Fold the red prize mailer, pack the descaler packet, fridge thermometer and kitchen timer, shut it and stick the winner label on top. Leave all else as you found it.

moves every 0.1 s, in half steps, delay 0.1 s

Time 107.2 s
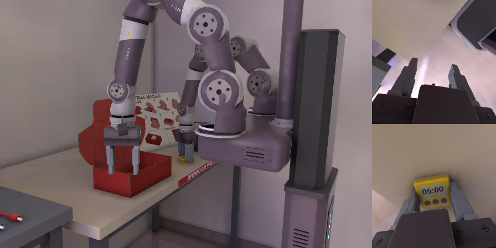C511 R497606604500600500444500583055e519486584 L455576469500600500600500501058e480454464

hold
R502474500
R502446500
R500418498500498500500
R495402490500496500500
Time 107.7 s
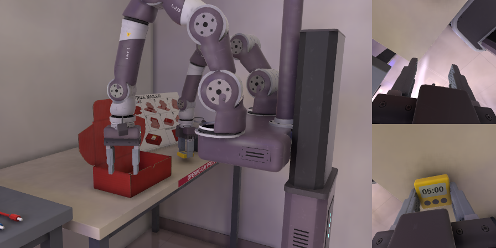C511 R497598604500600500444500583055e521481582 L455576469500600500600500501058e480454464

R473414458498490500500
R449440425498480498500
R434468406498474498500
R428488395498472500500
R424496393498470502500
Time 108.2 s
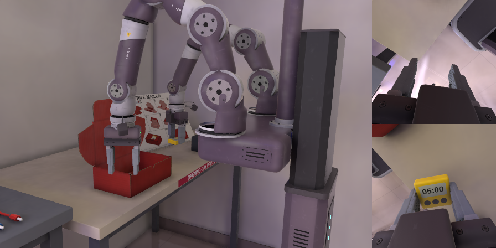C511 R485582587501600501431500573055e521467568 L455576469500600500600500501058e480454464

R425496391498470502500
R425498391498470502500
R428506395498472502500
R441536414498476502500
R460568439498482502500
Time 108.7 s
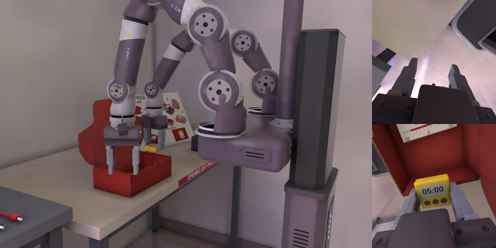C511 R465583558500600501414500552055e509471551 L455576469500600500600500501058e480454464

R480586469
R495584490
R502566498
R504544498500500502510
R502522500
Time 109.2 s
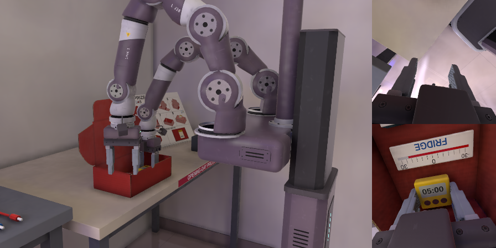C511 R461603552500600500412500547055e500487547 L455576469500600500600500501058e480454464

R502506500
hold
hold
hold
R502474500 L481492513504492500495
R502444500 L456484527508484498483
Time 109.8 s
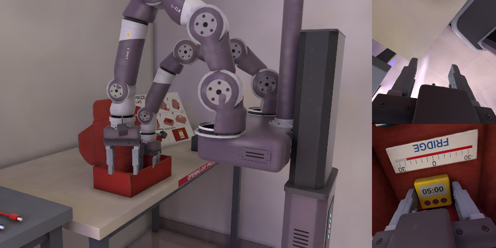C511 R461605552500600500412500547065e499489547 L455576470500600500600500502058e480454464

R504416502500502500500 L435478540512476497500
R507396510498510500482 L419474549516470497486
R518400529494532502500 L408470554518468497500
R531416550492552502463 L404468558518466497487
R538434564490564503500 L402466560518466497500
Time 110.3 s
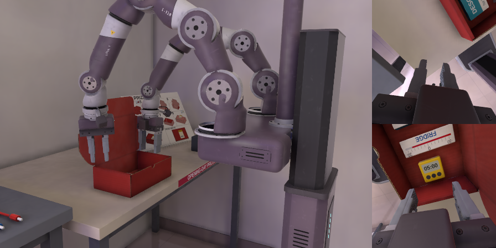C511 R463581556497600497421499561065e508472548 L433569482501599514596495528015e474456465

R540448569490570503460 L402466558518466497492
R536454570490572503460 L406468554518466497500
R528454574488570505474 L415472553518468499495
R501458582485564509500 L451482549512478501500
R468462590485554511500 L489490541506490500500
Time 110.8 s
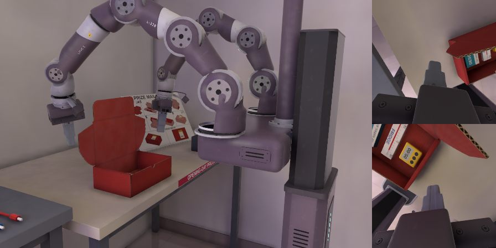C511 R471567576488599490474506596000e521461559 L408561497498596529583485554000e464464468

R442470589487538513500 L502494526
R431480572489524515500
R444488533493514512500
R462492496498506506500
R481496485500502504500
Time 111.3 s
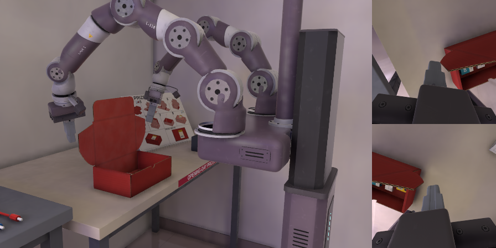C511 R456561593474595485500516599000e519466570 L408560502498595530582484555000e463465470

hold
hold
hold
R502498500
hold
hold
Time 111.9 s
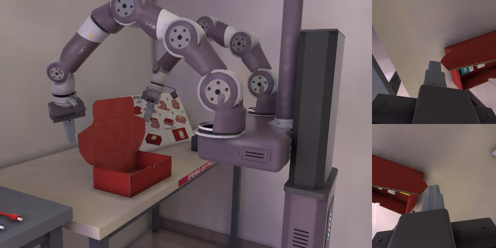C511 R454561591473595485500516599000e518466570 L408560502498595531582484555000e463465470

R502498498
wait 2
R498498492500498500500 L507498508
R495498484 L513498515
R497498482500498500500 L515498513
R505498484 L518498507
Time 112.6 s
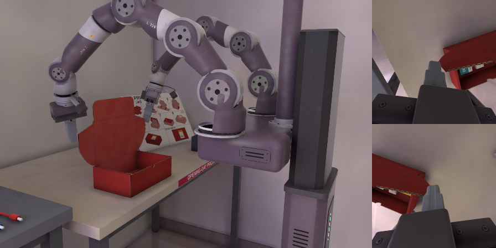C511 R454561589473595484499516599000e518466569 L409560503497595531582484555000e464464471

R515498483 L524498499
R523498479 L530498494
R526500476 L537498492
R526500472 L538500494
R526502468 L540500498
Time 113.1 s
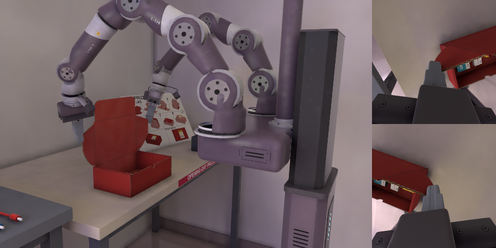C511 R458560585473595485499515599000e521463566 L415560502497595530582485556000e468461470

R522502467 L540502500
R518502465 L540502504
R514502467500494502510 L536502508502504500510
R507504478503468510508 L522504507505532508508
R500506492509440519520 L508506504511562517520
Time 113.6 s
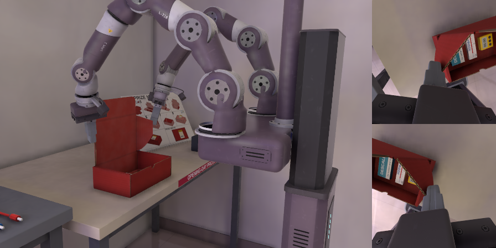C511 R463561577473595485497515599000e524459562 L425561503497595531582485555000e473457470

R490502499510426525500 L496502508515574523500
R482496499510424527515 L491496515516576525523
R478488493512432527500 L495488524514568525500
R475484484513442523514 L500484532513558523514
R469480480513446523500 L502480538515552523500
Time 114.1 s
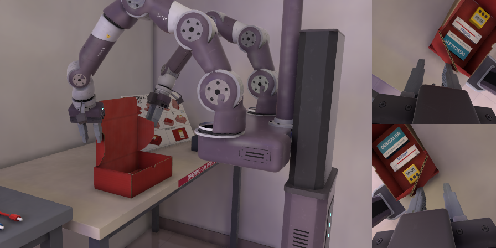C511 R460561576466590474436498577034e525463564 L423561506501591542600503492035e471460469

R465482478510448527500 L497480542517550523500
R463492476506452530500 L499490542521548521500
R467500478502458528486 L502502540521544517486
R481498487499474518500 L501500524515526511500
R492492498500492508484 L502494508506508504484
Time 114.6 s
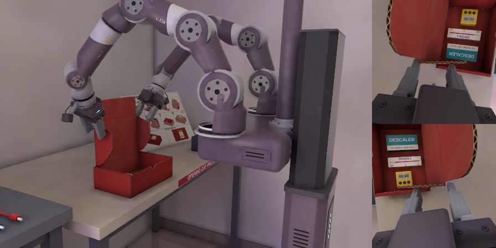C511 R450558570459584464411473538039e522467564 L423558517506584554582527450040e468464471

R502492498 L502492500
R508494497500502500497 L506494498
R516498493498502500500 L516498493500496498500
R525504488498504498500 L525502488
R531508482 L533506484500498498500
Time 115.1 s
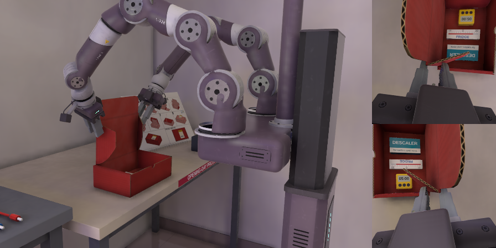C511 R451557569458582462411470535022e523467564 L424557518506583556580529448024e469463471

R527506486 L527504486500498498497
L514502493
hold
hold
R502498500500500500500 L502498500500500500500
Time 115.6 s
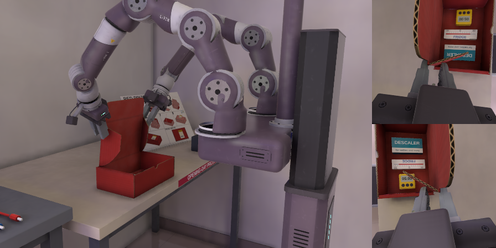C511 R455559567458583462411471536022e525465563 L428558515507582556581529448022e471462469

hold
hold
hold
hold
R506500496 L508500497
R512504493498502502500 L516504493
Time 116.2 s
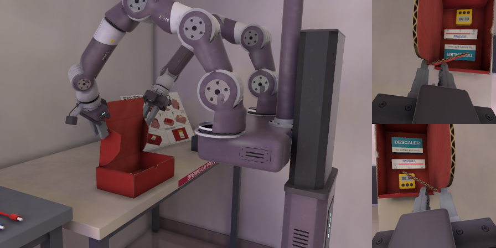C511 R455559567458583462411471536022e525465563 L428558515507583556580529448022e471462469

R525512486500502500500 L529510488500498500500
R535518480502502498503 L539516482498498500503
R542524477502502496500 L543524479494498500500
R544528477502502494500 L543530479494498498500
R541534479504500492500 L541534481492500498500
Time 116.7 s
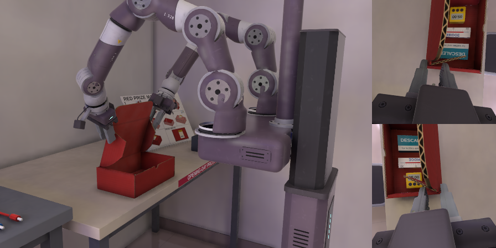C511 R462562563458583464411472537025e528464561 L435562511505584555581528449025e474461468

R535538480504500492504 L537538482490498499504
R531544484507502490500 L531542484488498501500
R527548488509504489504 L527546486486498501505
R521550491509504489500 L519548491486498503500
R516544497509502491511 L513544491486498503512
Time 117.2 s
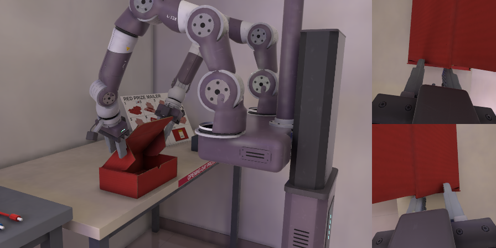C511 R471573559464588470410476537035e528466558 L444573507505588546582523448035e475463469

R519516517506502494500 L496514474
R526482538502504496482 L481486459496498498519
R532452532502516494500 L480488467497496490500
R533434518506530492475 L487502483495492484519
R531426512508536493500 L489510489493492480500
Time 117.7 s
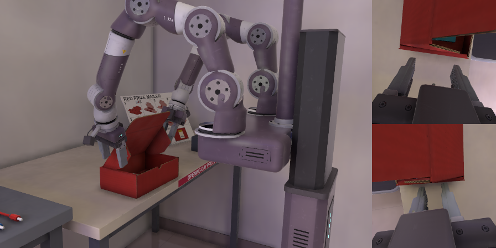C511 R477574564468592476411480542028e530464559 L442577500506591540583518448066e472464468

R530428508509536491492 L491512491493492480509
R524442505506530492500 L492510494495494484500
R518458505504522494500 L494504496497496490500
R510478505 L498500498496496496500
hold
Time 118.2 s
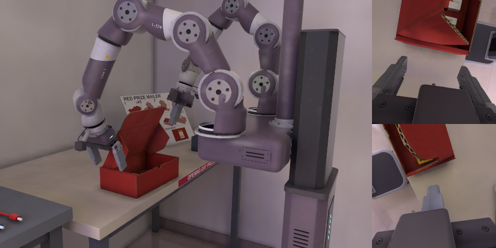C511 R484557567468595492426481565000e542449551 L439579498519591536588501453094e465469468

R502498500 L502500500500500500500
hold
R500494498500502500500 L504500502
R490478495504508498500 L511508521500502500500
R478460495508516495500 L518520537500504500500
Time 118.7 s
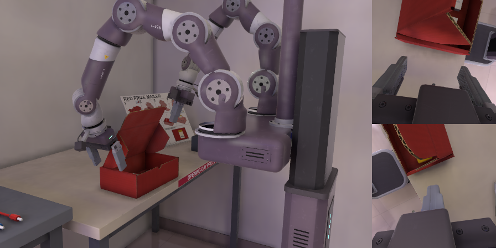C511 R484556567469595492427482566000e542448551 L439580498519591536588500453094e464469468

R463438490511526491500 L516528533500504502500
R449422479515532491500 L511528523502504502500
R439428452515528491500 L505520510502502500500
R433448424510522493500 L502510502
R432474404 L502506498
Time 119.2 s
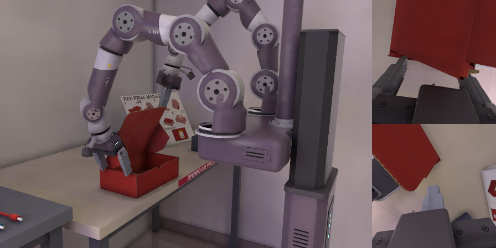C511 R472539561476597509442478579000e541443544 L442586505520591535587500451094e463474474

R435494392500504500500 L502506498
R439502388 L502506500
R445506390 L502506500
R478518404498498502500 L502510500
R515532425 L502514500
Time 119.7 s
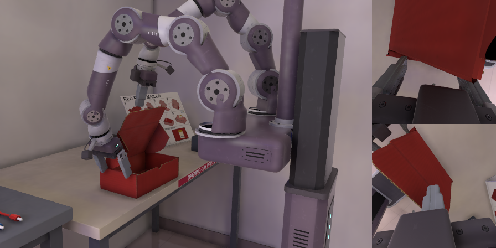C511 R455536532479597514447477581000e527449532 L442588505520591536587500451094e462475474

R550546441494500496500
R569556450493500492500
R571566456493500490500
R567576460491500487500
R558586466491500487500
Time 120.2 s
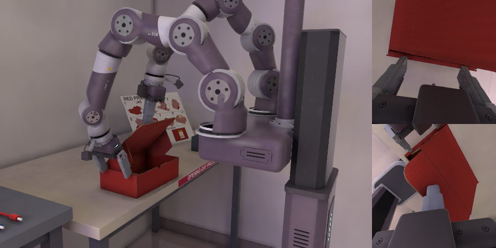C511 R467550515483598511445482582000e528451525 L442588505521591537587500451094e462476474

R548592473493498490500
R537594480495500492500
R527590486496500494500
R519580491
R512570495498500498500
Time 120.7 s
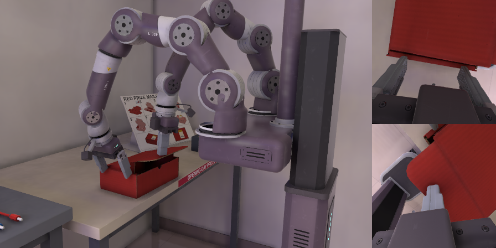C511 R479575508491599505444491582000e520461519 L442588505521591537587500451094e462476474

R510562495496500498500
R508554497496500498500
R502546500498500498500
R496540504
R492536507500500500500
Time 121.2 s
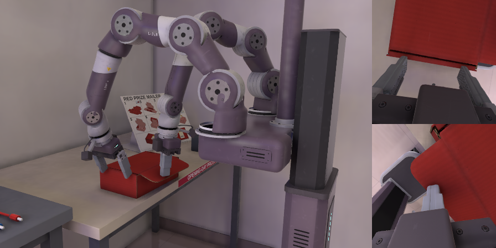C511 R481591507493600504444493583000e513471516 L442588505521591537587500451094e462476474

R487532511502500502500
R483522515504500504500
R479512517506500504500
R477504517506500506500
R475494516507500510500
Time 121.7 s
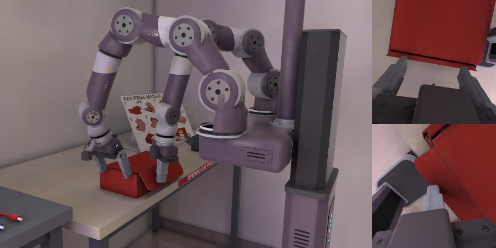C511 R477597509490599506444489582000e510477516 L442588505520591537587501451094e462476474

R475480514507500514500
R477468511507500514500
R479458511507500514500 L508512500
R479452511507500512500
R477452513505500510500
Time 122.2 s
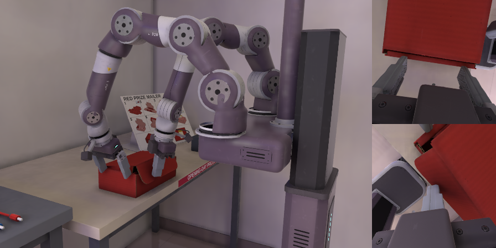C511 R473591512479597512446478581000e516474517 L441588505519591537587501451094e462476474

R475456514
R471464516502500504500
R471476516
R481496511
R494514504
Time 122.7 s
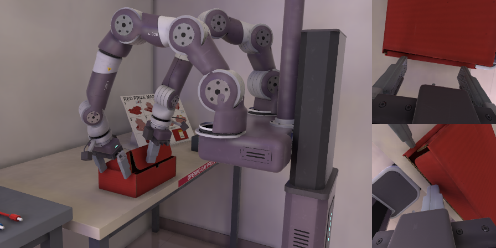C511 R467581515475596515447474580000e518468520 L441588505519591537587501451094e462476474

R502522500500502500500
R504524496498502498500
R506520496498500496500
R508512495498500498500
R519504489
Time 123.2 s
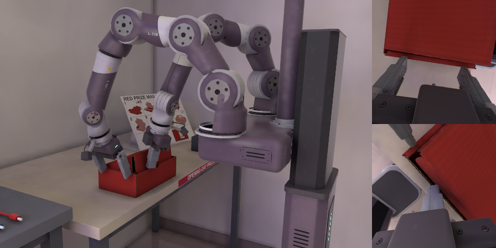C511 R468586514477596514447475581000e516472519 L441588505519591537587501451094e462476474

R529492484498500500500
R527468486496500494500
R517452491495500490500
R506466496
R502488500
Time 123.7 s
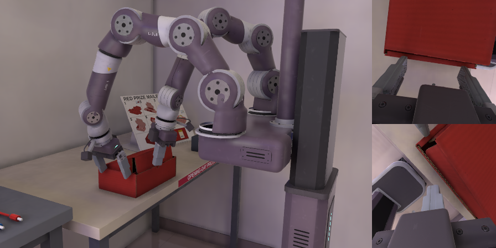C511 R474581511481597511446480582000e519466518 L441588505519591537587501451094e462476474

hold
hold
hold
hold
R500500504
R500500506
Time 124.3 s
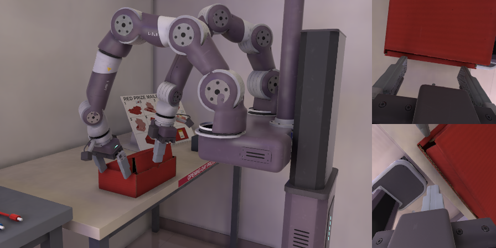C511 R474580511482598511446481582000e520465518 L441588505519591537587501451094e462476474

hold
hold
hold
R487466509496500496500
R473438518493500490500 L506506498
R456452527493500488500 L501478488
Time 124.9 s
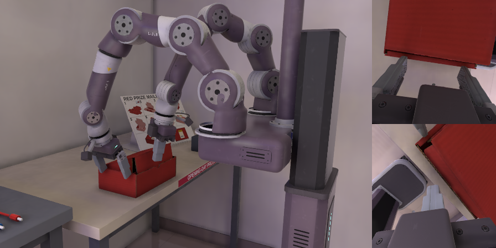C511 R473577512483598510445482582000e520463520 L441588505519591537587502451094e462476474

R446482535493500488500 L493446476494498500500
R454512529495500490500 L492434469488478499500
R471538518496500494500 L498444468480456499466
R490550507498500498500 L506462474474442500500
R504554502 L513480481470436500460
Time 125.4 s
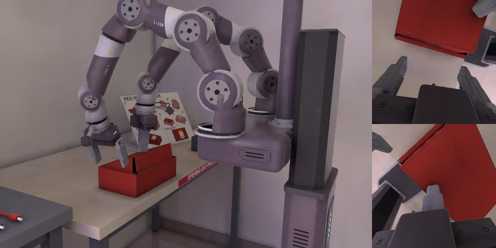C511 R461575519494600504444493583000e511466526 L440577499514594532594497467094e468465470

R508548500 L513488481470434500465
R506536498 L513490481470434500460
R504524498 L513488483472438498481
R506518498 L513488485476444501486
R504514500 L511492489480456501500
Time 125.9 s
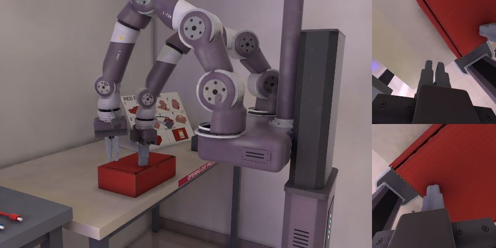C511 R461586519494600504444493583000e506474525 L443573493501599510596496529009e476457474

R502510500 L508494493486470501500
L506496496494486500500
R502498500 L504498498498496500500
R504466502
R507434508500498502500 L502498500
